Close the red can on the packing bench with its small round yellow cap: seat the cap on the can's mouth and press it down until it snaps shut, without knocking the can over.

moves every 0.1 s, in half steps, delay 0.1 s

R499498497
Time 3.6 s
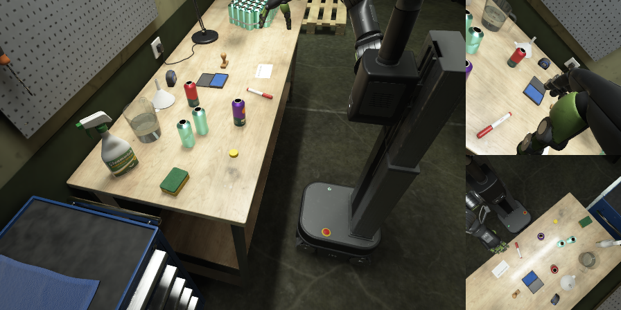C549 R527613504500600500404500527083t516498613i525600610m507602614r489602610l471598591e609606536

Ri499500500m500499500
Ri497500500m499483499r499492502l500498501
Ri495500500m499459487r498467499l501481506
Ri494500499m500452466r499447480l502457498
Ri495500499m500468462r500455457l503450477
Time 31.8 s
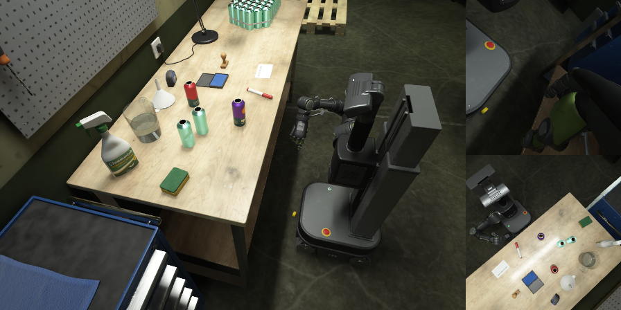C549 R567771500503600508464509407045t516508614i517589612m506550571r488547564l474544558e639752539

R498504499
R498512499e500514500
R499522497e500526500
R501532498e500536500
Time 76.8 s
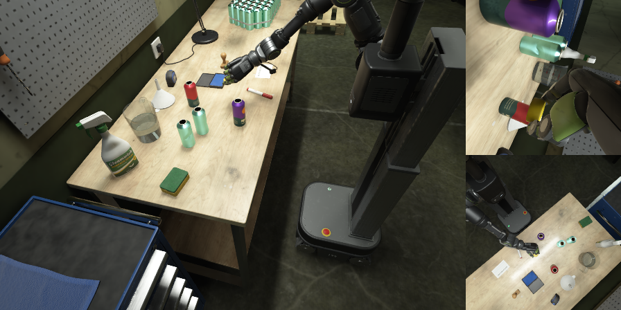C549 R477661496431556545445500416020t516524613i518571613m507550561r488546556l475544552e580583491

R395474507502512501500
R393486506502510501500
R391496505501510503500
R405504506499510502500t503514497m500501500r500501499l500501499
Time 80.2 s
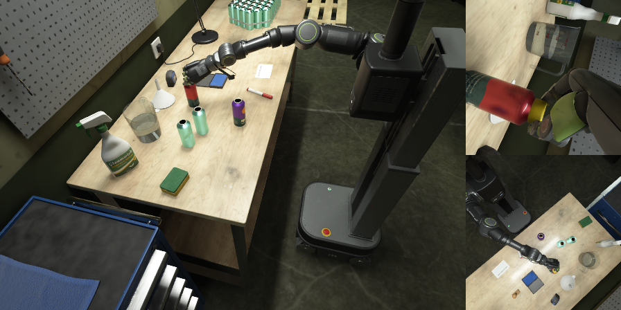C549 R436663500436555554435499424019t514525613i518570613m507551561r487548555l474546551e556623499

R500540500t505527491
R500544500
R494502501500500500500
hold
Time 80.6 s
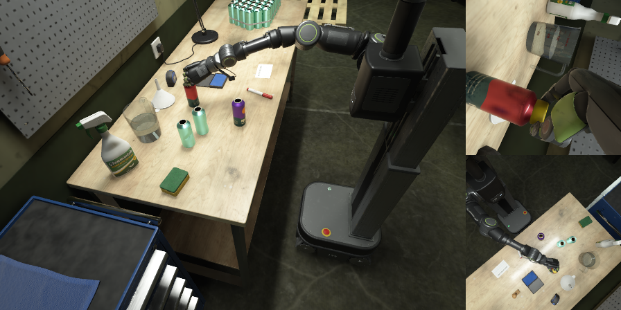C549 R436664499436554554435498424019t510525613i518570613m507551561r487548555l474546551e556624499

hold
R500504500
hold
hold
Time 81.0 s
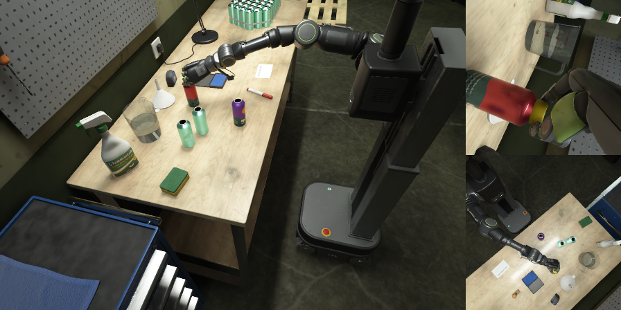C549 R436663500436554554435498424019t512524613i519569613m507551561r487548555l474546551e556623499

R500502500t504517496i502486497
Rt500503500i500498500
R501500498t500499500i500501500
Ri499503500
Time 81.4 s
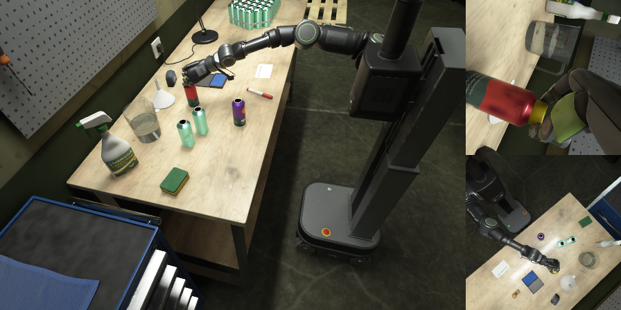C549 R436663500436554554435498424022t511522613i519569613m507551561r487548555l474546551e556623499

R501498498t501500499i500503500
R503494499t501499499i500504500
R506484494t503495500i499512500m500499503r500499502l500499502
R514472490t504490500i498519499m500499506
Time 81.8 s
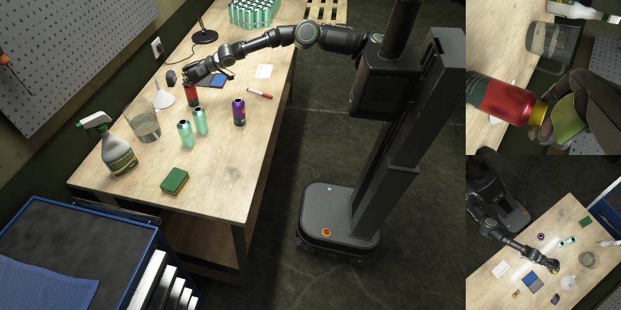C549 R436663500436554554435498424024t511520613i519570613m507551561r487548555l474546551e556622499

R525456481t504486500i498521498m500499506r500499505l500499504
R538446475t502485500i499517497m500500504
R554440473t501488500i500511497m500500504r500500502l500500503
R564442475t501494500r500499504l501499503
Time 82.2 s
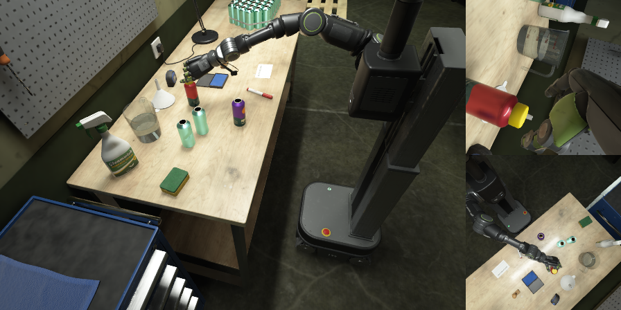C549 R441655496435554554435498424050t515505613i517593611m507550568r488547560l473544555e559611498

R566450479t501499500i500503499
R560462482
R546476485l500500501
R531486489
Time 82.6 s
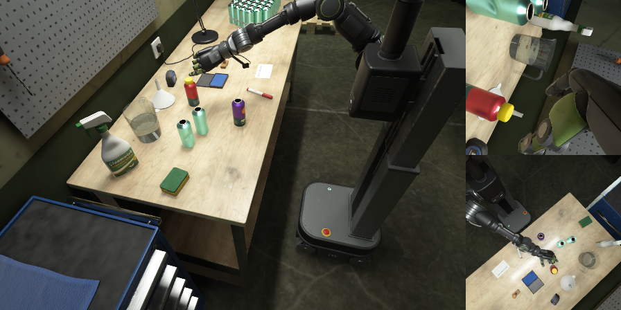C549 R453646493435554554435498424053t516502613i517594611m507550570r488546563l474543558e569593490

R518494495
hold
R502500497
hold
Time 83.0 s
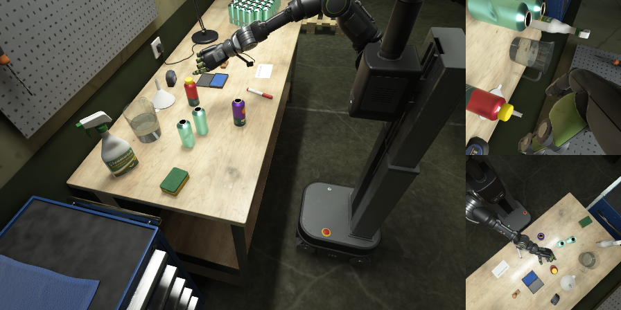C549 R456645492436554554435498424053t516502613i517594611m507550570r488546564l474544558e572589488

hold
hold
hold
hold
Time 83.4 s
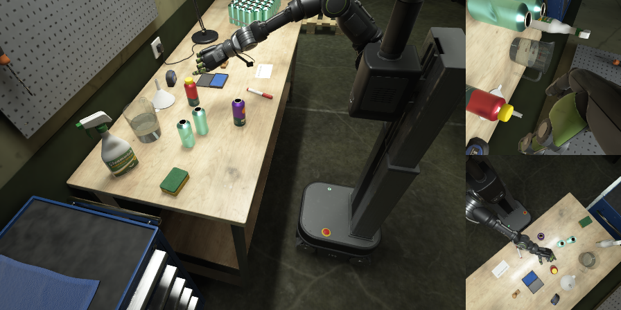C549 R456645492436554554435498424053t516502613i517594611m507550570r488546564l474544558e572589488

hold
hold
hold
hold
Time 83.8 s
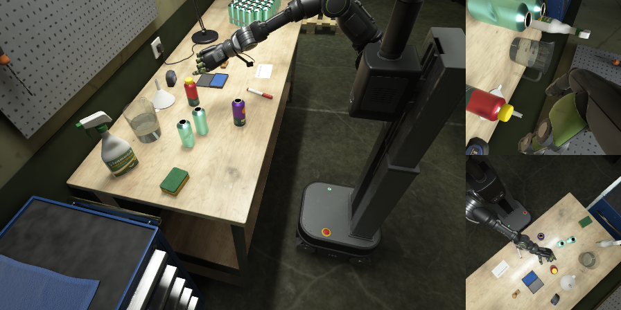C549 R456645492436554554435498424053t516502613i517594611m507550570r488546564l474544558e572589488

done
